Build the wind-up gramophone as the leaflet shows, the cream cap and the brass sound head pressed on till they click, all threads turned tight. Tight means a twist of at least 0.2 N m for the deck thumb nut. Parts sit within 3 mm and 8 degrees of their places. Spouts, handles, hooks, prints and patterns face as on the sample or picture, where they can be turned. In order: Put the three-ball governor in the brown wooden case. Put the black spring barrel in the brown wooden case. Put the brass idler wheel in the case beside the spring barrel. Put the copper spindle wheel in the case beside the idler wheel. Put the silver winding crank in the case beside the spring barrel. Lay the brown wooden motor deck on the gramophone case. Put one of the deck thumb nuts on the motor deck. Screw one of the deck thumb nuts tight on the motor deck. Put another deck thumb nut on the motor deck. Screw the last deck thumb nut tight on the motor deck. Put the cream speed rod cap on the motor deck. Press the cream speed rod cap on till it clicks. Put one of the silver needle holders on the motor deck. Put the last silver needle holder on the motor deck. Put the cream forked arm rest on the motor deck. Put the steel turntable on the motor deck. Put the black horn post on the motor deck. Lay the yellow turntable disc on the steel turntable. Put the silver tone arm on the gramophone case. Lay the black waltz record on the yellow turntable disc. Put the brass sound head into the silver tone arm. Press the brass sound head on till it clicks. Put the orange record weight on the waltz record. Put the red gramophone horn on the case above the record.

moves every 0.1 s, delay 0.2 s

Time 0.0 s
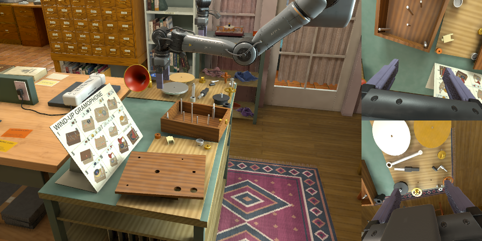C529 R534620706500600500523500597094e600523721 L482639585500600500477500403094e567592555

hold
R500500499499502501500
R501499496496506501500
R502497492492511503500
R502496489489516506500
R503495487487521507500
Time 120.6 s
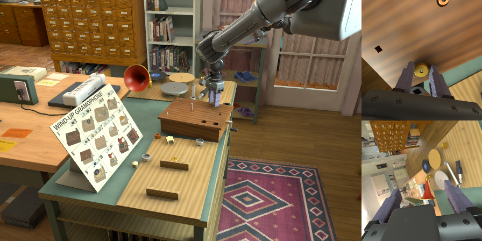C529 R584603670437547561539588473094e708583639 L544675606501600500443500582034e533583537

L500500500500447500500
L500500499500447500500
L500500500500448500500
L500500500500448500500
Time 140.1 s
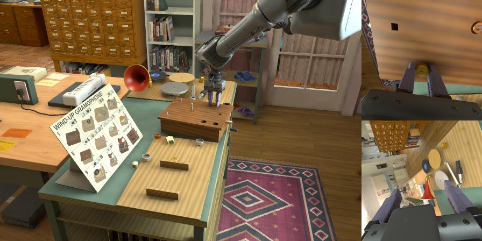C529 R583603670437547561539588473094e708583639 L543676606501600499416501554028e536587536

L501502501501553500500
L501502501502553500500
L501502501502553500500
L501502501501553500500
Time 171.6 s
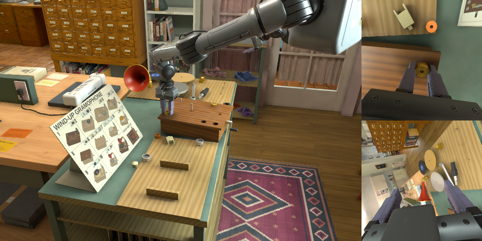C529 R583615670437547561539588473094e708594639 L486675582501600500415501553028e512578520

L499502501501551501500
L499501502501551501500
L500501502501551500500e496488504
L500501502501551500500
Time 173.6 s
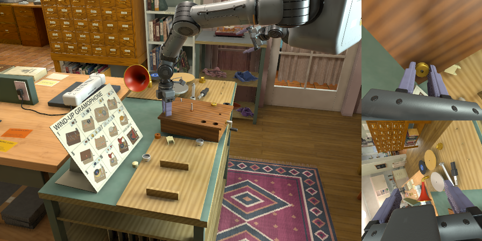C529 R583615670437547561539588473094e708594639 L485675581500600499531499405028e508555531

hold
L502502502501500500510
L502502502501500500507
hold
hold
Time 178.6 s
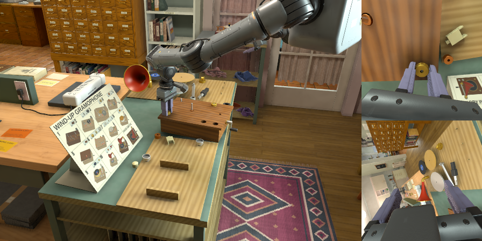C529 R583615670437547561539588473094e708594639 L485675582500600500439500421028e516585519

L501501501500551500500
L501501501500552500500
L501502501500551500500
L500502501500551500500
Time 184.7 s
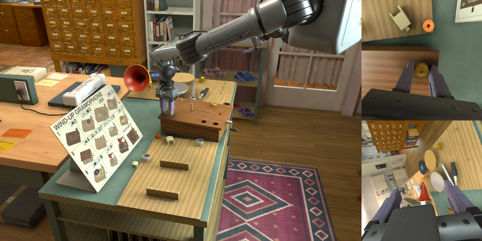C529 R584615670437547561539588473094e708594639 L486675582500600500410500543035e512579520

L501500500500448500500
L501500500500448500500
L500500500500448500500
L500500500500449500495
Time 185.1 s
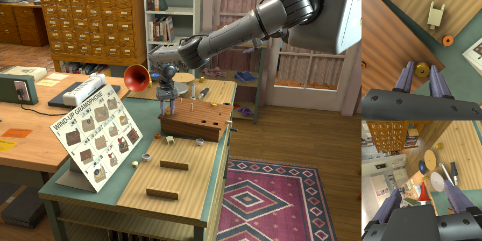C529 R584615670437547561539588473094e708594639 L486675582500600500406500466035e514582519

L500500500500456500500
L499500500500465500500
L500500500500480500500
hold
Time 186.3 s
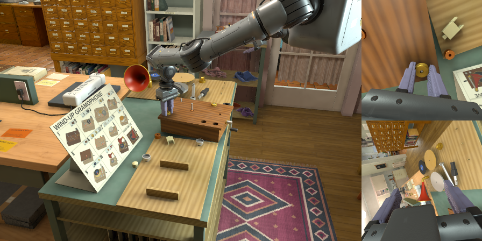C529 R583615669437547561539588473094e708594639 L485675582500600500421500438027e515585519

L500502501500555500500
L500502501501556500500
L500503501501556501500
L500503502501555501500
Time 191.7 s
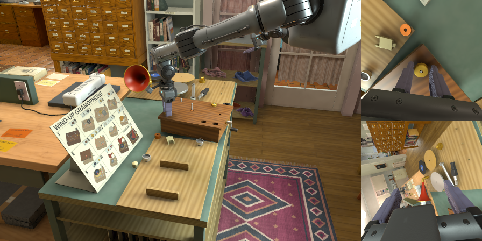C529 R583615670437547561539588473094e708594639 L486675582500600500460500592034e511575521

L500500500500448500500
L500500500500447500500
L500500500500447500500
L500500500500448500500
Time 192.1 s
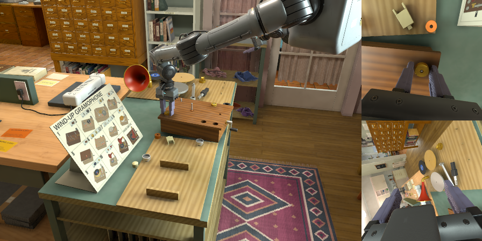C529 R584615670437547561539588473094e708594639 L486675582500600500407500535034e513579520

L500500500500448500500
L500501500500447500500
L500500500500447500500e503505500
L500500500500449500495
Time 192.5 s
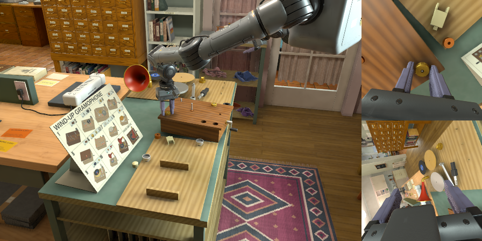C529 R584615670437547561539588473094e708594639 L486675582500600500410500457034e515583519

L499499501500455500500
L501501500500465500500
L501500501501480500495
L502500501
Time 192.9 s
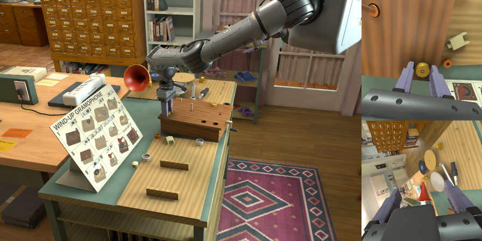C529 R583615670437547561539588473094e708594639 L485675582500600500463500407030e516586519

hold
L502500501500503499500
L502500501500515499495
L502500502500529500500
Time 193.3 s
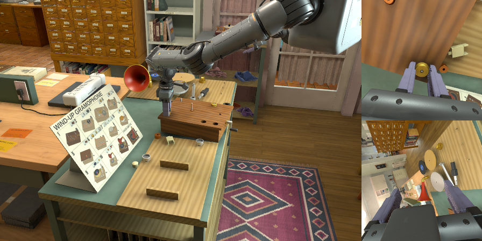C529 R583615670437547561539588473094e708594639 L485675582499600500481500402028e517587519

L502500501500541500500
L502500501500549500500
L502501501500553499500
L501501501500554500500
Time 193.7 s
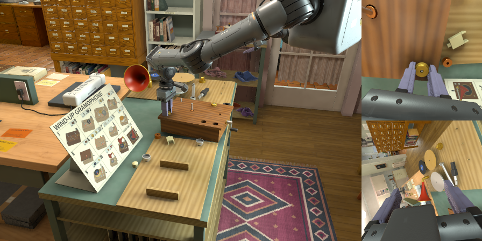C529 R583615670437547561539588473094e708594639 L485675582500600500446499416028e516585519

L501502501500553500500
L501502500500552500500
L501503500500553500500
L500503500500553500500
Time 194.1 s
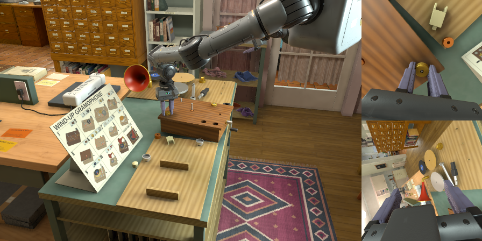C529 R583615670437547561539588473094e708594639 L485676582500600500402500479028e514582520

L500503501501552501500e494488501
L500502501501552501500
L500502501501553501500
L500501501501553501500
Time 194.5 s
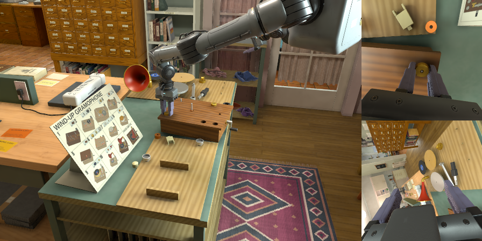C529 R583615669437547561539588473094e708594639 L486676582501600500416501554028e512578521

L500501502501552501500
L500501502501552501500
L500501502501553500500
L500501502501553500500
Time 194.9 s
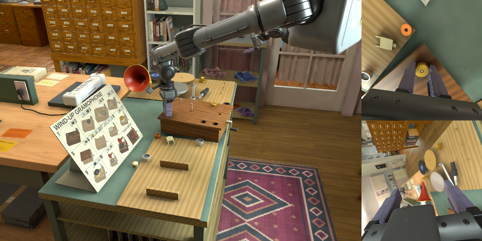C529 R583615669437547561539588473094e708594639 L486676581500600499479501598028e510573522

L500501503501553500500
L500501503501552500500
L500501503501552500500
L500501503501553500500
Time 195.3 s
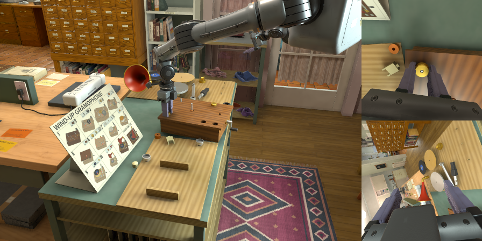C529 R583615669437547561539588473094e708594639 L486676581500600499555500584028e509569523

L500501504501553500500
L500502504501552500500
L501502504501552500500
L501501504501553500500
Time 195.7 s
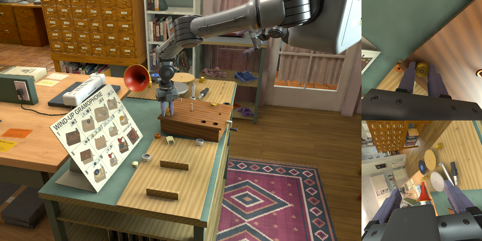C529 R583615669437547561539588473094e708594639 L485676581500600499598500521028e508565525

L501501504501553500500
L501502504501551500500
L502502503501545500500
L502502503501536500500
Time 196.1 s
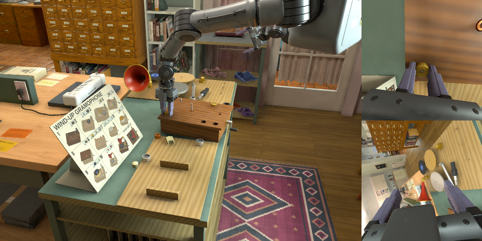C529 R583615669437547561539588473094e708594639 L485676581500600499584499446028e508560528

L502502503501521500500
hold
hold
L502502503502501500510
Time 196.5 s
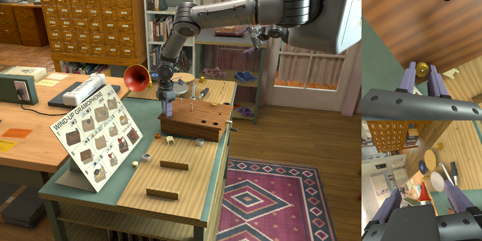C529 R583615669437547561539588473094e708594639 L485676581500600499546499411028e509556531

L502502503502501500506
hold
L502502503501500500500
hold
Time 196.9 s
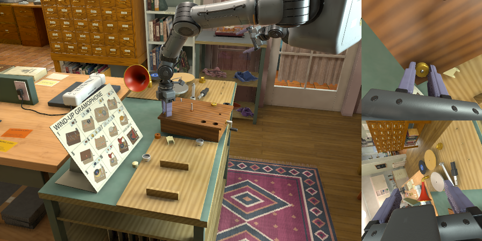C529 R583615669437547561539588473094e708594639 L485676581500600499545499411028e509556531

L499498499
L499498499500498500500
L500498500500485500500
L500499500500471500500
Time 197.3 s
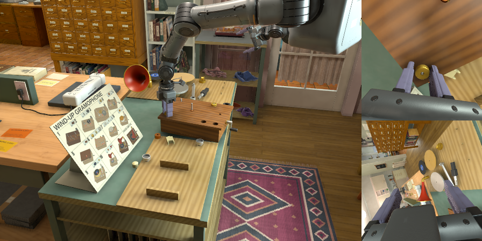C529 R584615670437547561539588473094e708594639 L486676582500600500545500411034e509556531

L500500500500458500500
L500501500500450500500
L500501500500447500500
L500500500500447500500
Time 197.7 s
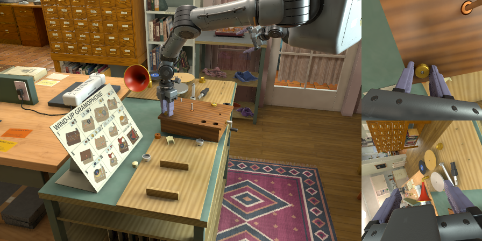C529 R583615670437547561539588473094e708594639 L486676582500600500576500435034e508559529

L500500500500447500500
L500500500500446500500
L500500500500446500500
L500500500500447500500e501508495
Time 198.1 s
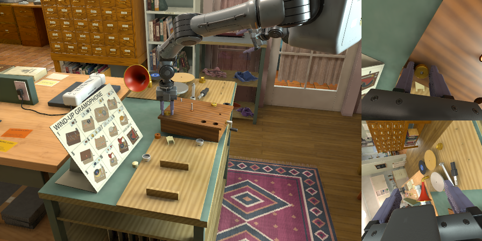C529 R583615670437547561539588473094e708594639 L486676582500600500599500510034e508564526

L500500500500447500500
L500500500500446500500
L500501500500446500500
L500500500500447500500
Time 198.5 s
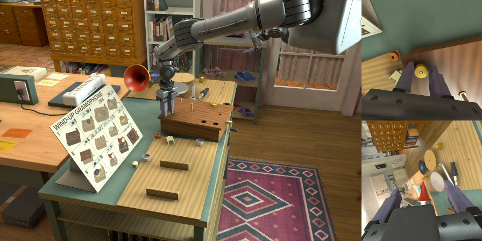C529 R584615670437547561539588473094e708594639 L485676582500600500561500580034e509569523

L500500500500447500500
L500500500500446500500
L500500500499446500500
L500500500499447500500
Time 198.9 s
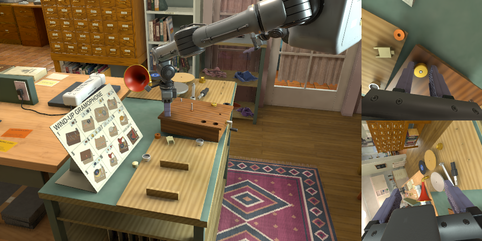C529 R583615670437547561539588473094e708594639 L485676582500600501484500599034e510574521

L501501500500447500500
L500501500500446500500
L500500500500446500500
L500500501500447500500
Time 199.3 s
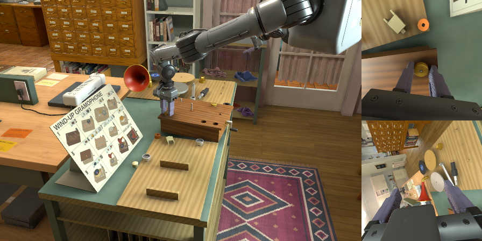C529 R584615670437547561539588473094e708594639 L486676582500600500417500556034e512578520

L500500500500447500500e503506499
L500500500500446500500
L500500500500446500500
L501500500500446500500
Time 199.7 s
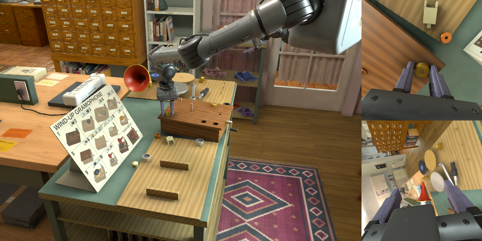C529 R584615670437547561539588473094e708594639 L486676582500600500402500478034e514582520

L500500500500446500500
L500500500500448500495
L500500500500455500500
L500500500500464500500
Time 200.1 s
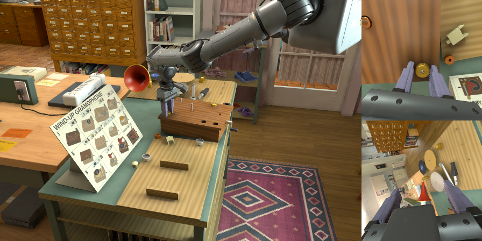C529 R584615670437547561539588473094e708594639 L486676582500600500450500414034e516586519

L500500501500479500495
hold
L501500502500499500495
L501500502500503500500
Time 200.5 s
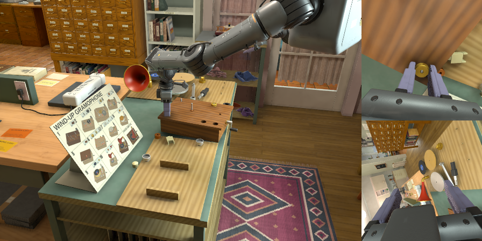C529 R583615669437547561539588473094e708594639 L485676581500600500501500400028e518588519

L501500502500516500500
L501500502500530500500
L501500502500542500500
L501500502500551500500
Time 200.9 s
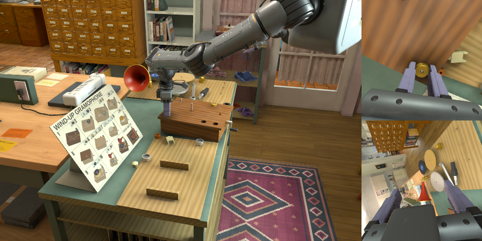C529 R583615669437547561539588473094e708594639 L485676581500600500493500400028e517588519

L501501501501555500500e493489500
L501501501501556500500
L501502501500555500500
L501502501500554500500
